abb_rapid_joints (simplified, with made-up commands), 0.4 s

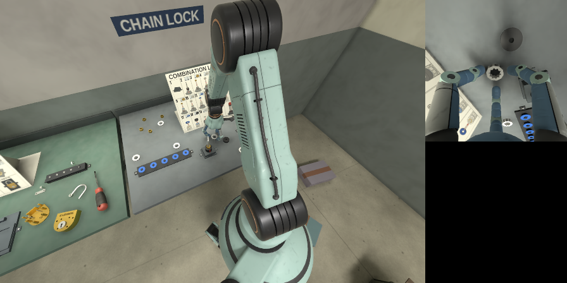R joints 28 28 116 6 30 -143, 370 -206 31, -1 0 -100, -34 94 0, 46, tips 0 -31 147, 26 16 147, -26 16 147. Torso joints 282. Base. Camera 23 159 672, 41 -41 -82, -71 -71 0
MoveAbsJ [27.6,27.9,116.1,6.4,29.9,-143.1], v10, fine, tool0;
g_MoveTo 45.7;
Set_thumb [0.0,-31.2,147.0];
Set_index [26.3,15.8,147.0];
Set_middle [-26.4,15.5,146.6];
Set_torso [281.5];
Set_base [0.0,0.0,0.0];

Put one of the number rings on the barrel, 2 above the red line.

MoveAbsJ [27.5,30.0,115.7,6.6,28.1,-147.3], v40, fine, tool0;
g_MoveTo 45.6;
Set_thumb [0.0,-31.3,147.0];
Set_index [26.4,15.9,147.0];
Set_middle [-27.1,15.0,147.3];
